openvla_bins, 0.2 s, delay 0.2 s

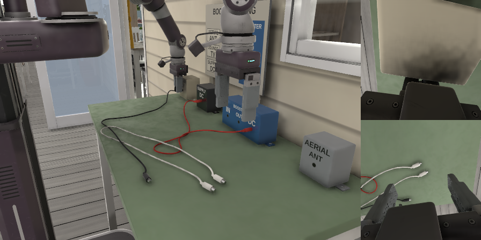R 117 -26 616, 2 94 35, 39 32 -87, 94. L -10 -147 1362, 2 94 35, 39 32 -87, 12. Base. Camera 1145, -2 -94 -35

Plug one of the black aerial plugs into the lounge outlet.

128 128 128 128 128 128 255 130 128 129 128 128 128 1 128 128 128
